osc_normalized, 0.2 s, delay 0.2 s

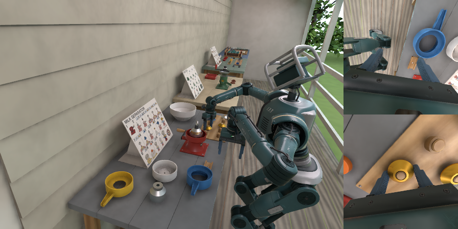R 483 -282 750, 0 -1 -100, -49 -87 1, 61. L 273 302 922, 1 -1 -100, 100 2 1, 85. Base. Camera 245 1236 1497, 30 -86 -40, -94 -35 4

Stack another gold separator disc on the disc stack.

[0.005, 0.044, 0.225, 0.000, 0.000, 0.000, 0.01, 0.000, 0.000, 0.000, 0.000, 0.000, 0.000, -0.54, 0.000, 0.000, 0.000]
